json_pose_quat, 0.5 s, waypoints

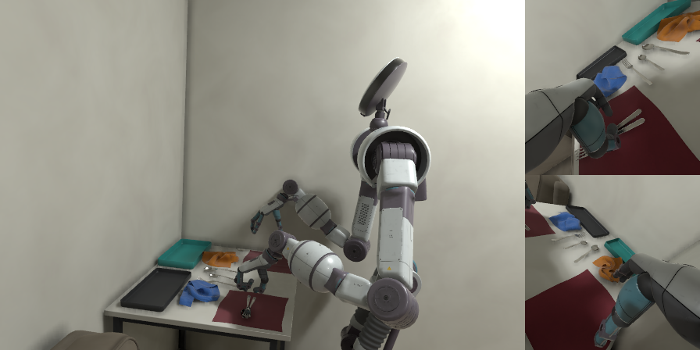R 506 -283 157, 0 0 -100, 92 39 0, 119, tips 21 -14 152, 30 130 154, 6 130 155. L 492 209 54, 0 0 -100, -100 4 0, 8, tips 24 -38 133, 26 -79 136, 9 -54 92. Base. Camera 266 1489 704, 16 -98 -14, -98 -17 6
{"right": {"position": [0.506, -0.283, 0.157], "rotation": [0.000, 0.553, 0.833, 0.000], "gripper": 0.119, "thumb": [0.021, -0.014, 0.152], "index": [0.030, 0.130, 0.154], "middle": [0.006, 0.130, 0.155]}, "left": {"position": [0.492, 0.209, 0.054], "rotation": [0.002, -0.693, 0.721, 0.001], "gripper": 0.008, "thumb": [0.024, -0.038, 0.133], "index": [0.026, -0.079, 0.136], "middle": [0.009, -0.054, 0.092]}, "base": [0.000, 0.000, 0.000]}

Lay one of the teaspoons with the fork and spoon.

{"left": {"position": [0.540, 0.104, 0.061], "rotation": [0.000, -0.452, 0.892, -0.001], "gripper": 0.009, "index": [0.026, -0.079, 0.135], "middle": [0.009, -0.054, 0.093]}}
